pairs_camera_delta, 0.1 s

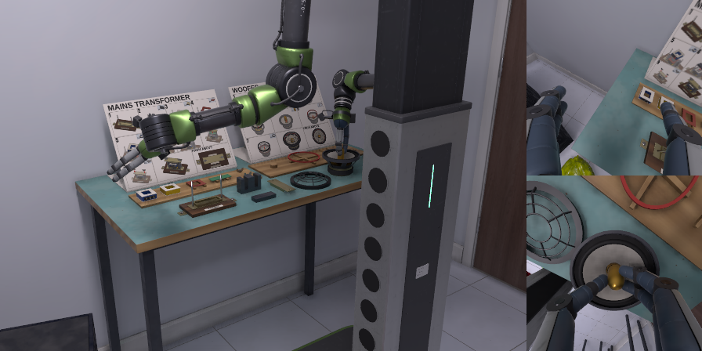R 271 -89 1871, 2 93 36, 30 -35 89, 14, tips 0 -16 145, 12 15 147, -12 16 146. L -343 -33 1433, -63 41 66, 53 -40 75, 126, tips 0 75 145, 12 -74 147, -12 -74 147. Base. Camera 659, -1 -94 -35

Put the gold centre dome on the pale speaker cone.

R: position x=+0 y=+13 z=+5 rotation rx=+0.1 ry=+0.0 rz=+0.1 grip=-14 thumb thumb_x=+0 thumb_y=+10 thumb_z=-4 index index_x=+0 index_y=-10 index_z=-4 middle middle_x=+0 middle_y=-11 middle_z=-4 | L: position x=+0 y=+0 z=+0 rotation rx=+0.1 ry=+0.0 rz=+0.1 | base forward=+0 left=+0 turn_left=+0.0
